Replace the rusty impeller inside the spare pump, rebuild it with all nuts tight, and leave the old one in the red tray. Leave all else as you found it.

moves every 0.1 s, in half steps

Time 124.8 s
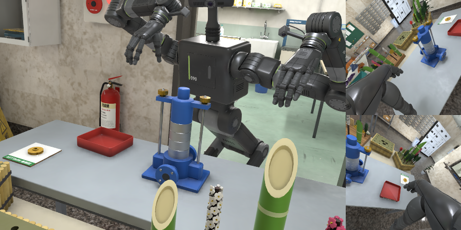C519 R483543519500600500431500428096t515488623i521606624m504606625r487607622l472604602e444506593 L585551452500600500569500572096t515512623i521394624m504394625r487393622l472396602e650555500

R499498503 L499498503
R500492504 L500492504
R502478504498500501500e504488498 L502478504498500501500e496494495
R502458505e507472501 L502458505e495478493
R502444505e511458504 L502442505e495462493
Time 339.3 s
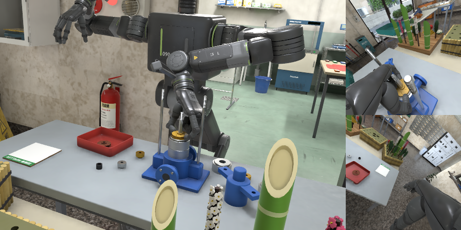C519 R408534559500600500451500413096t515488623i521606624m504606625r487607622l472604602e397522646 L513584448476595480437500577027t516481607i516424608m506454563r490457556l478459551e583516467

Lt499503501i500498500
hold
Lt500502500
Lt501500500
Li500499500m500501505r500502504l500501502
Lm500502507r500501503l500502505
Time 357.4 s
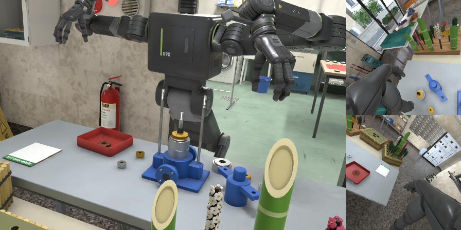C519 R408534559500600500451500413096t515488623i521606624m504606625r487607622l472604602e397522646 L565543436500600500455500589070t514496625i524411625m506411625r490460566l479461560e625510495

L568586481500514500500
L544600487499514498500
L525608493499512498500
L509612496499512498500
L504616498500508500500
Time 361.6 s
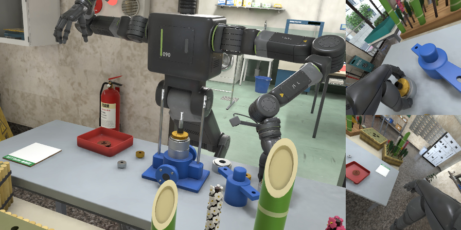C519 R408534559500600500451500413096t515488623i521606624m504606625r487607622l472604602e397522646 L578610432500600500466500594052t515488624i524420625m506421625r490460563l479461557e627524495

Lr500500497
Lr500500497l500500498
L497490499r500500497l500500498
L497480499
L499470498
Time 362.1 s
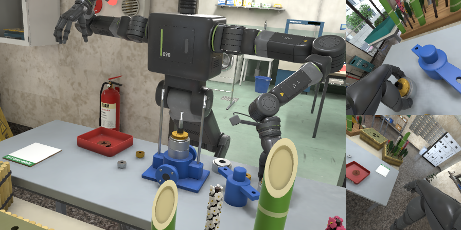C519 R408534559500600500451500413096t515488623i521606624m504606625r487607622l472604602e397522646 L578609432500600500466500594052t515488624i524420625m506421625r491460559l479460553e627523495

L500462500r499499498l500499498
L500436500
L497410499
L499390498
L498382501t503478497r500498499l500499499
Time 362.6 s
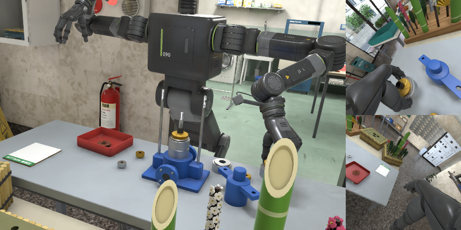C519 R408534559500600500451500413096t515488623i521606624m504606625r487607622l472604602e397522646 L578592432500600500466500594052t514488624i524420625m506422625r490459557l479459551e631523501

L498376501500498500500
L497378499500496500500
L495378498500494500500
L489380500502492499500
L474384505502488499500
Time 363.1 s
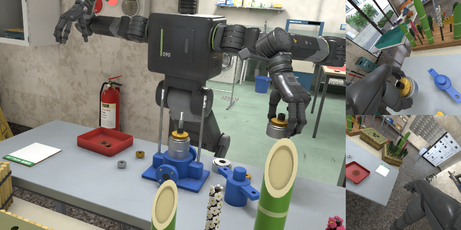C519 R408534559500600500451500413096t515488623i521606624m504606625r487607622l472604602e397522646 L577562433500600500462500593052t515488624i524420625m506422625r490458556l478458551e632521502

L454390509500486500500
L430406516500486500500e451452443
L410426520500486500500e439446435
L395452525500488500500e427442434
L387474526502488499500e415448432
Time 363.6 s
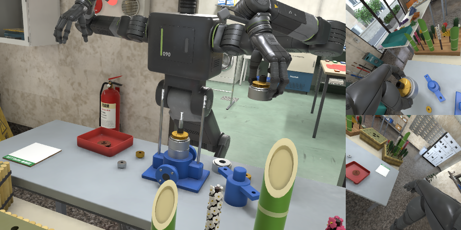C519 R408534559500600500451500413096t515488623i521606624m504606625r487607622l472604602e397522646 L560542437500600500452500588052t516488624i524420625m506422625r490458556l478458551e620511488

L381486528502490499500e406446437
L381496528500490500500e402440447
L381498528500490500500e394426459
L383498528500490500500e389416472
L384500530500490500500e382414485
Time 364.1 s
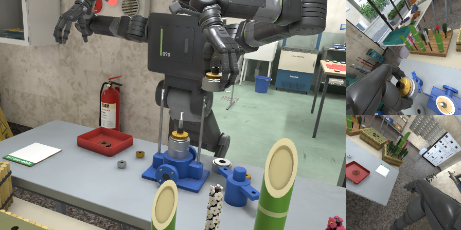C519 R408534559500600500451500413096t515488623i521606624m504606625r487607622l472604602e397522646 L531541444500600500444500583052t516488624i524420625m506422625r490458556l478458551e595494476

L390510529500490500500e384422495
L422542521e409462492
L457572511501496502500e445504485
L488578503e475528483
L500558500e488524488
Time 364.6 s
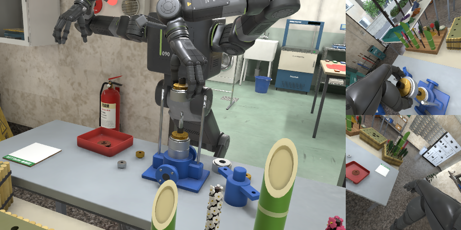C519 R408534559500600500451500413096t515488623i521606624m504606625r487607622l472604602e397521646 L514552449501600500440500580052t516488624i524420625m506422625r490458556l478458551e576487473

L502526499
hold
hold
L503498501
hold
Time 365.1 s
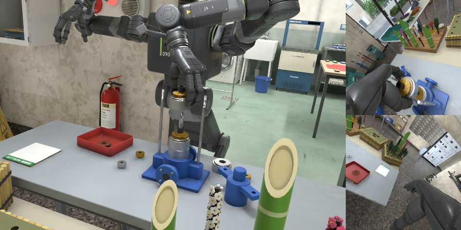C519 R408534559500600500451500413096t515488623i521606624m504606625r487607622l472604602e397522646 L514556449500600500440500580052t516488624i524420625m506422625r490458556l478458551e575489473

L504504498
L506512499500504500500
L509520500
L509522500500506500500
L508524499
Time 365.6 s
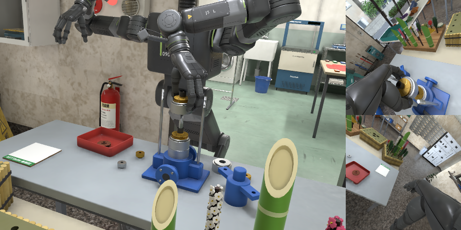C519 R408534559500600500451500413096t515488623i521606624m504606625r487607622l472604602e397522646 L515559449500600500442500581052t516488624i524420625m506422625r490458556l478458551e576491472

L504524498
L502518499
hold
Lt501477496m500509498r500499500
L503498501
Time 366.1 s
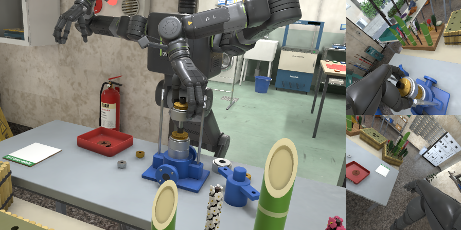C519 R408534559500600500451500413096t515488623i521606624m504606625r487607622l472604602e397522646 L516564448500600500443500582052t516488624i524420625m506422625r490457556l478458551e576492471

hold
L502500499
L502508499
L502516499
L503518501
